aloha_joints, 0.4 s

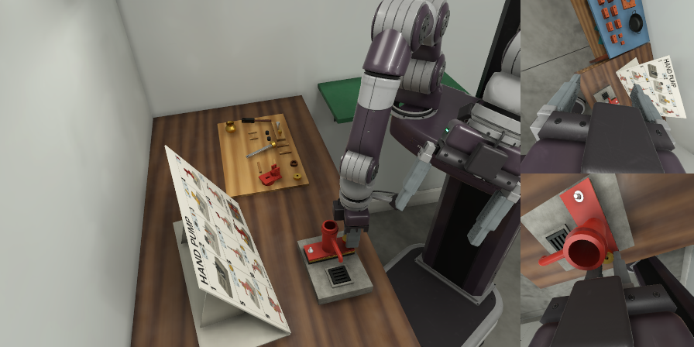R joints -17 25 37 95 0 23 57, 406 -82 68, 0 0 -100, -64 -77 0, 24. L joints -6 10 -5 103 0 41 36, 518 142 402, 51 -5 -86, 42 -86 30, 94. Torso joints 693. Base. Camera 909 292 815, -43 -62 -66, -77 63 -8
[-0.104, 0.183, -0.096, 1.803, -0.002, 0.717, 0.624, 1.00, -0.303, 0.428, 0.646, 1.660, -0.008, 0.409, 1.003, 0.25, 0.693, 0.000, 0.000, 0.000]

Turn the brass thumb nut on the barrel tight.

[-0.103, 0.182, -0.095, 1.804, -0.001, 0.716, 0.623, 1.00, -0.308, 0.439, 0.640, 1.642, -0.008, 0.415, 1.799, 0.36, 0.693, 0.000, 0.000, 0.000]
